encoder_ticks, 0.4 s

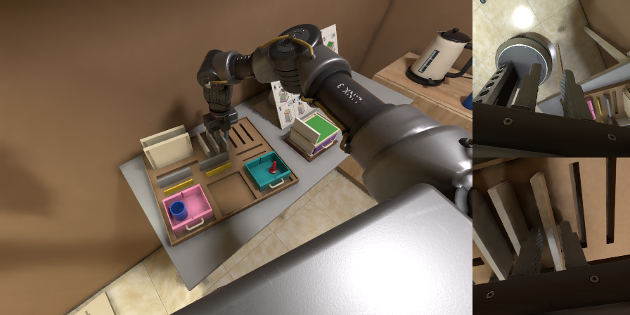R joints 89 14 -118 59 -65 14 135, 638 -214 46, 0 0 -100, 6 -100 0, 24. L joints 151 52 -134 125 -77 32 -147, 399 385 348, 0 0 -100, 87 -50 0, 26. Torso joints 823. Base. Camera 118 -31 642, 55 -26 -79, -42 -91 0
3063,2203,702,2714,1313,2205,3579,24,3764,2637,523,3471,1168,2413,375,26,823,0,0,2048

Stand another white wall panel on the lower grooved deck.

3063,2202,702,2713,1312,2205,3578,0,3764,2638,523,3471,1168,2413,374,26,823,0,0,2048
